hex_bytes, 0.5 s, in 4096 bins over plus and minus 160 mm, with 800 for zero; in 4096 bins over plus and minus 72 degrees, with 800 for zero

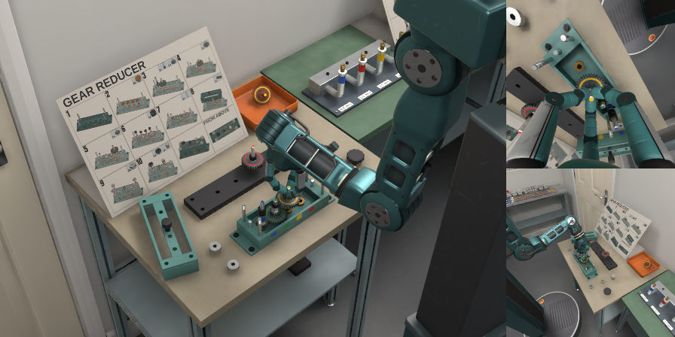R 65 1153 1091, 0 100 0, -47 0 -88, 3, tips 0 -10 152, 10 6 153, -8 5 152. Base. Camera 1243, -1 71 71, 100 1 0

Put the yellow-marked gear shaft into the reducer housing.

7FA800851800800800FD08008008008017F4802800800800800800800
